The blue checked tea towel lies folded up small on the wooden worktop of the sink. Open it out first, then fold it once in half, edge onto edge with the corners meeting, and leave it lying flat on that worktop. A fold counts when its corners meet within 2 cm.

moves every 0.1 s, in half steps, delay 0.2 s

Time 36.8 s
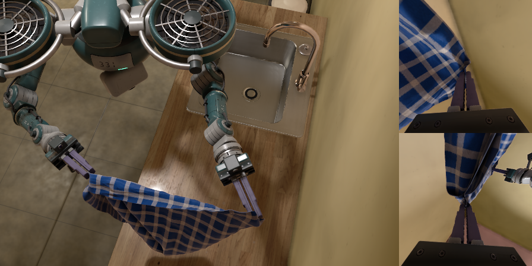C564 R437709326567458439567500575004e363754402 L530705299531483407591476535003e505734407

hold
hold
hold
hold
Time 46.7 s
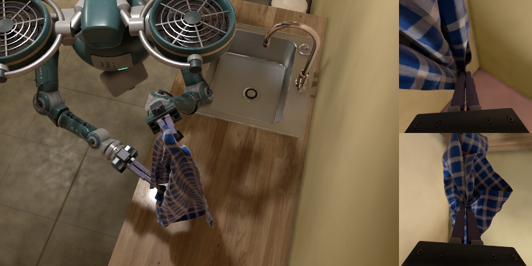C564 R466785346580506440560500580003e373779415 L485692341524436427587481546003e499768414

hold
R496510498504502504540
R496510498504502504540
R496508498504502502540
R496508498502500502540
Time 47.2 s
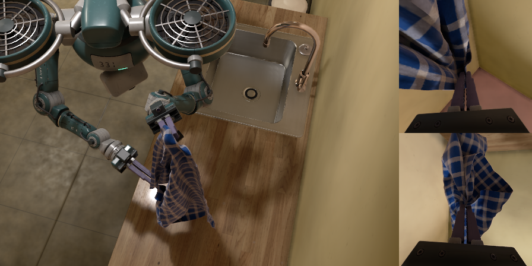C564 R466785346580507440560500580005e373779415 L485692341524436427587481546003e499768414

R498498500500500500540
R498498500500500500540
R500500500500500500538 L498502498
hold
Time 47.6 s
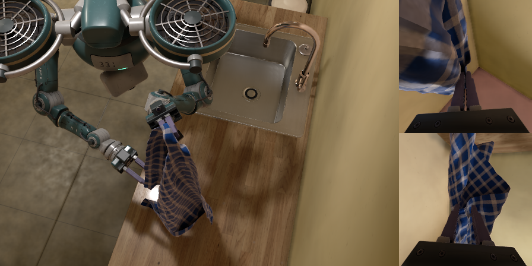C564 R466787346579508440561500580041e373779415 L485691341525436427587482546003e498767414

hold
hold
hold
hold
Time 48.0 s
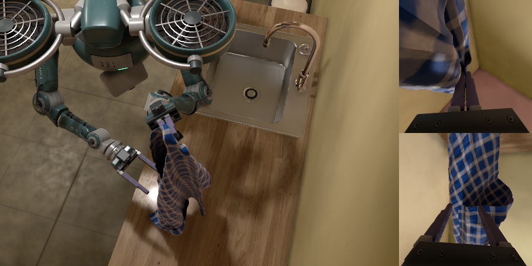C564 R466787346579508440560500580069e373778415 L485691341525436427587482546003e498767414

hold
hold
hold
hold
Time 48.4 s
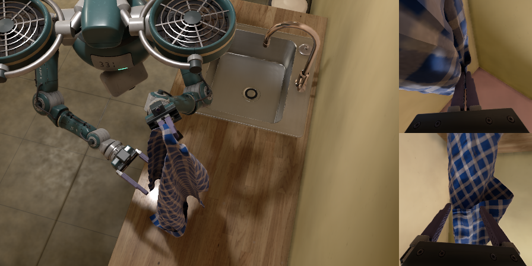C564 R466787346579508440560500580070e373778415 L485691341525436427587482546003e498767414

hold
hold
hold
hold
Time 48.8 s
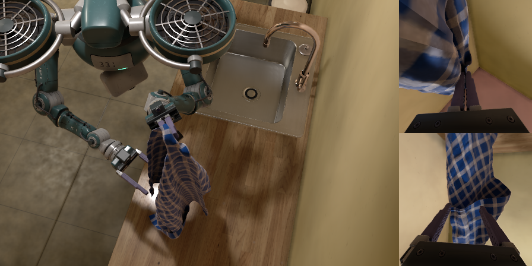C564 R466787346579508440560500580070e373778415 L485691341525436427587482546003e498767414

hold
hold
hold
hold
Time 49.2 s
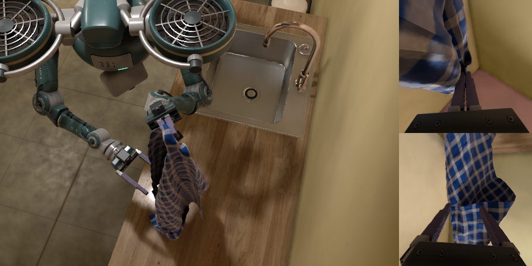C564 R466787346579508440560500580070e373778415 L485691341525436427587482546003e498767414

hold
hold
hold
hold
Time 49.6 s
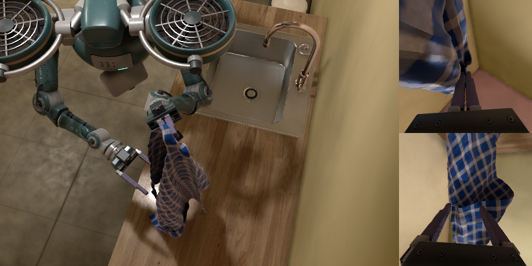C564 R466787346579508440560500580070e373778415 L485691341525436427587482546003e498767414

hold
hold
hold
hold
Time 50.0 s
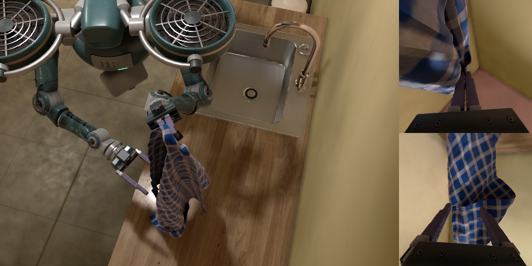C564 R466787346579508440560500580070e373778415 L485691341525436427587482546003e498767414

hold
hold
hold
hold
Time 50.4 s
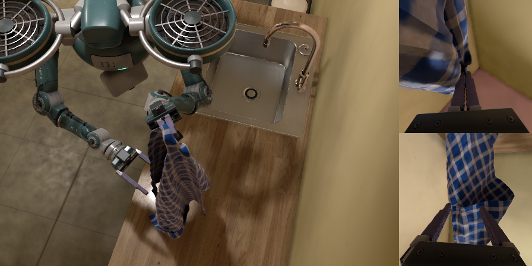C564 R466787346579508440560500580070e373778415 L485691341525436427587482546003e498767414

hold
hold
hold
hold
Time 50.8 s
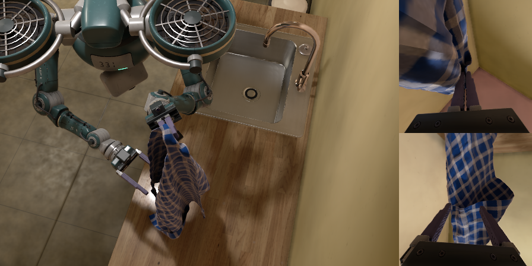C564 R466787346579508440560500580070e373778415 L485691341525436427587482546003e498767414

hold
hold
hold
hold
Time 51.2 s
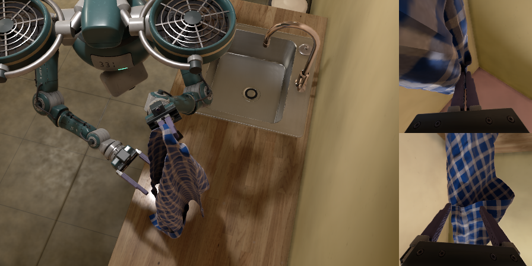C564 R466787346579508440560500580070e373778415 L485691341525436427587482546003e498767414

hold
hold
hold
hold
